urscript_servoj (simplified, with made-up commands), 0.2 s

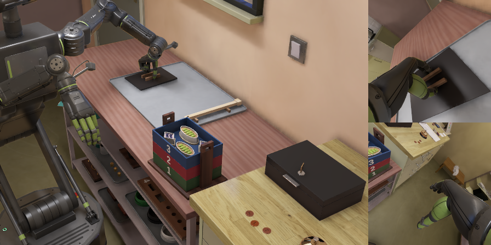R joints 93 18 -70 88 -123 96 -117, 559 -29 274, 0 0 -100, 100 0 0, 96, tips 15 -12 123, 21 106 124, 4 106 125, -13 107 122, -28 104 102. L joints 79 126 -110 100 72 -93 151, -17 652 33, 0 0 -100, 100 -10 0, 40, tips 15 -18 124, 23 -73 126, 6 -73 125, -10 -40 59, -21 -40 54. Torso joints 366. Base. Camera 1710 -621 1108, -64 55 -54, 65 76 0
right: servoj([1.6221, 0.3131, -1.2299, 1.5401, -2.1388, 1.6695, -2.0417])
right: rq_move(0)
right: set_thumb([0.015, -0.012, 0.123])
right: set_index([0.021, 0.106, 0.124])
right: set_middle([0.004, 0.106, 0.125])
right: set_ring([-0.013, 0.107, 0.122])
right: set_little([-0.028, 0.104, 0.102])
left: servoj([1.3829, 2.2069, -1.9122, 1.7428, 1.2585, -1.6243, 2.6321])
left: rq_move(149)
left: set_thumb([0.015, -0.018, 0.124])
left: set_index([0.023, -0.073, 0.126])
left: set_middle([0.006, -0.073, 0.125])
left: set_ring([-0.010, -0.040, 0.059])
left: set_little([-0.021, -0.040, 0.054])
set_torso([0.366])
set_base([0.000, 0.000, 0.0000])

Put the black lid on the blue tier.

right: servoj([1.6215, 0.3153, -1.2293, 1.5414, -2.1384, 1.6689, -2.0423])
left: servoj([1.3651, 2.2113, -1.8621, 1.7618, 1.2622, -1.6537, 2.6145])
left: rq_move(188)
left: set_thumb([0.017, -0.036, 0.121])
left: set_index([0.023, -0.064, 0.124])
left: set_middle([0.005, -0.064, 0.123])
left: set_ring([-0.010, -0.041, 0.058])
left: set_little([-0.021, -0.041, 0.052])
set_base([0.000, 0.000, 0.0002])
